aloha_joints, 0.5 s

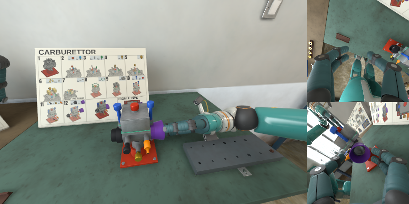R joints 34 51 -50 87 -25 54 -154, 399 -79 85, 0 100 -5, 69 -4 -73, 64, tips 0 -41 146, 12 40 146, -12 40 147. L joints 68 72 -45 124 -86 100 -3, 368 238 220, 1 -1 -100, 35 -94 1, 44, tips 0 31 146, 12 -30 147, -12 -30 147. Torso joints 482. Base. Head -9 29. Camera 198 -14 284, 87 -13 -48, -15 -99 0
[1.191, 1.263, -0.781, 2.173, -1.502, 1.738, -0.051, 0.35, 0.000, 0.031, 0.146, 0.012, -0.030, 0.147, -0.012, -0.030, 0.147, 0.587, 0.885, -0.868, 1.518, -0.436, 0.946, -2.696, 0.51, 0.000, -0.041, 0.146, 0.012, 0.040, 0.146, -0.012, 0.040, 0.147, 0.482, 0.000, 0.000, 0.000, -0.150, 0.500]

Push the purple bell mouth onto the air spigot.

[1.188, 1.261, -0.783, 2.171, -1.503, 1.737, -0.053, 0.34, 0.000, 0.031, 0.146, 0.012, -0.030, 0.147, -0.012, -0.029, 0.147, 1.077, 1.368, -1.287, 1.945, -0.708, 0.668, -1.744, 0.52, 0.000, -0.041, 0.146, 0.012, 0.040, 0.146, -0.012, 0.041, 0.147, 0.482, 0.000, 0.000, 0.000, -0.147, 0.499]
